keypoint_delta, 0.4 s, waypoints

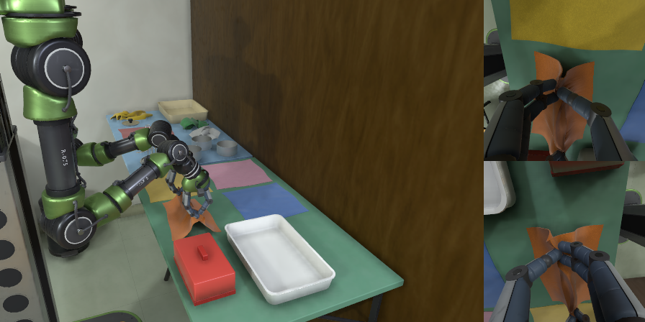R -133 650 1050, -2 100 -1, -92 -2 -39, 0, tips 0 -12 144, 12 -1 145, -12 -1 145. L -202 652 1212, -2 100 -1, 92 2 40, 0, tips 0 -2 142, 12 -19 144, -12 -15 146. Base. Camera 1523, 1 40 92, 100 -3 0

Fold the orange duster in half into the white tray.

R503463502504499502496499498t500517492i500488494m500487493 L511464505499499500499499500t500487491i500508497m500517494 B500500500
